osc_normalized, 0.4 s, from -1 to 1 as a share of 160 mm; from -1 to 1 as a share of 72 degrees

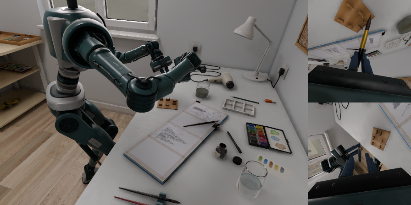R 444 -209 971, 15 77 -62, -6 -62 -78, 34. L 460 -118 902, 25 -64 -73, 96 5 29, 12. Base. Camera -29 -988 1368, 36 77 -53, 92 -40 3

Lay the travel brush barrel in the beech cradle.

[-0.046, -0.215, 0.302, 0.000, 0.000, 0.000, 0.39, 0.005, -0.001, -0.114, 0.081, -0.042, -0.032, 1.00, 0.000, 0.000, 0.000]
